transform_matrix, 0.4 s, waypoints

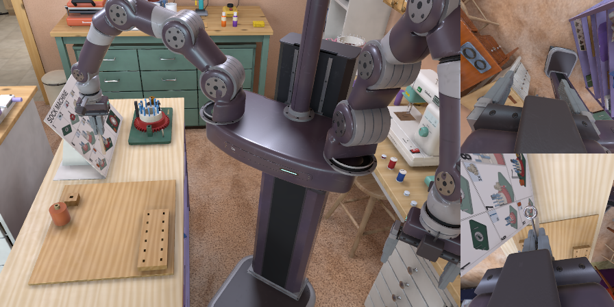R 170 -629 1020, 1 0 -100, -62 78 -1, 9. L 273 388 1154, 0 0 -100, 0 -100 0, 94. Base. Camera 811 289 1738, -68 -40 -62, -53 85 3
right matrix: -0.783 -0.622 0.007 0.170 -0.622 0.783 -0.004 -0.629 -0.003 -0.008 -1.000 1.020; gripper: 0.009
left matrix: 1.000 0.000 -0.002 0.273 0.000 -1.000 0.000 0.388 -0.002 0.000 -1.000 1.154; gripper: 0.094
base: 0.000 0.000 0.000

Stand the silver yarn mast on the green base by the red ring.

right matrix: -0.789 -0.615 -0.002 0.021 -0.615 0.789 -0.004 -0.643 0.004 -0.002 -1.000 1.029; gripper: 0.000
left matrix: 1.000 0.000 -0.002 0.272 0.000 -1.000 0.000 0.388 -0.002 0.000 -1.000 1.154
